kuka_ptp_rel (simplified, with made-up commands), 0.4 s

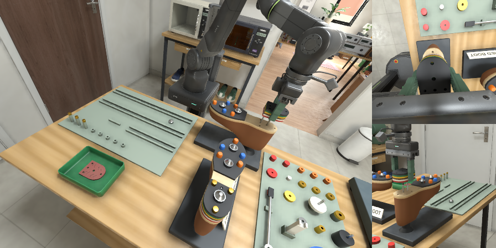R joints -56 34 67 0 79 -34, 419 412 236, 0 0 -100, 100 0 0, 58. Torso joints 412. Base. Camera 982 286 541, -72 -22 -66, -42 89 15

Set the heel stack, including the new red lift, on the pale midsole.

PTP_REL {A1 -0.08, A2 0.18, A3 0.37, A4 0.00, A5 -0.55, A6 0.08}
GRIP(47.8)
